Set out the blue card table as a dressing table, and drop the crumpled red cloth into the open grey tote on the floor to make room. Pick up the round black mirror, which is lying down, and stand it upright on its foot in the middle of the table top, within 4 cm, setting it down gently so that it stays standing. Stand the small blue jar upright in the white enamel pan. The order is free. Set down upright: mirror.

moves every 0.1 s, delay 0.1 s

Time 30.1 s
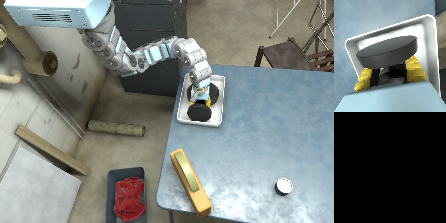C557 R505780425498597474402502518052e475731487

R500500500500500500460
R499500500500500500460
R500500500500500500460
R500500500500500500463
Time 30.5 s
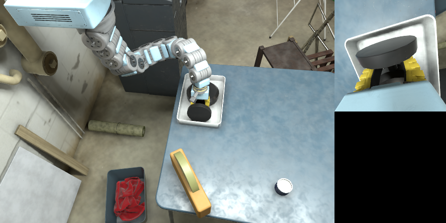C557 R505780425498597474402503518028e475731487

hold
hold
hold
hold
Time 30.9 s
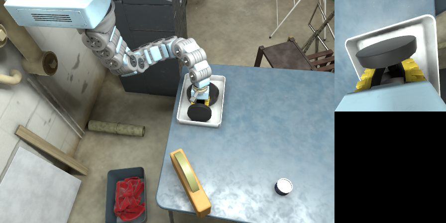C557 R505780425498597474402503518020e475731487

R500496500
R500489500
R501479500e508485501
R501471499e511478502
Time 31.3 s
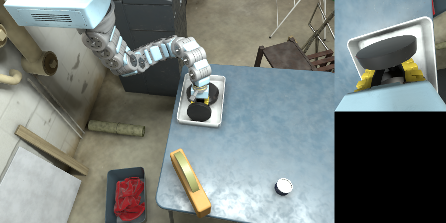C557 R505776425498596473402503518021e476731488

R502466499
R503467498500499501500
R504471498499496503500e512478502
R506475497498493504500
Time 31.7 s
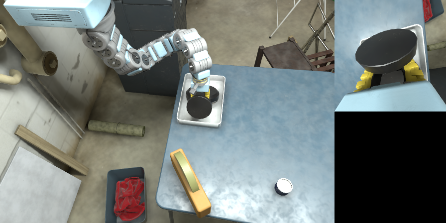C557 R505763425497596473401502516022e481722488

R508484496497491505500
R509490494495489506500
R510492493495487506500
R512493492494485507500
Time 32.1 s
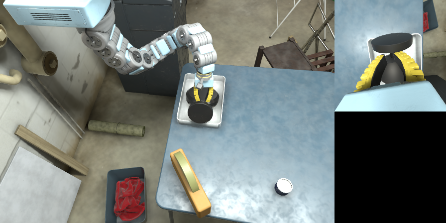C557 R509756423494594467400494501020e485718488

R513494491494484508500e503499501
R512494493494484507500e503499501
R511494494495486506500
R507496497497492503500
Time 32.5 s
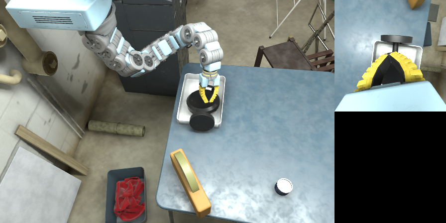C557 R514754420493590457404482479000e487718489

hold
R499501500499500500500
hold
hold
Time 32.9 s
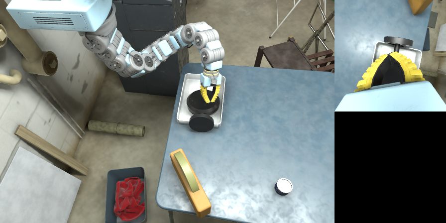C557 R515753419493589455405480475000e487718489

R498502499501502499510
R496505499503504497527
R494509497506508494500
R491512496508511493535
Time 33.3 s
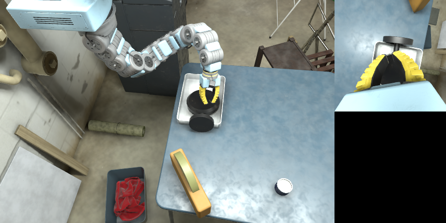C557 R514754419494590458404484479023e487718488

R489513495508512492500
R489514496509513491530
R489514496510513491500
R490513495509513491525
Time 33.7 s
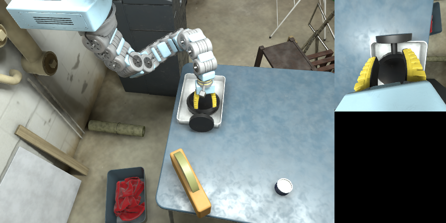C557 R509760417499596472400498497069e486718484

R491512496508511492500
R491511497507510493510
R494508498505507496500
R496505499503504498500
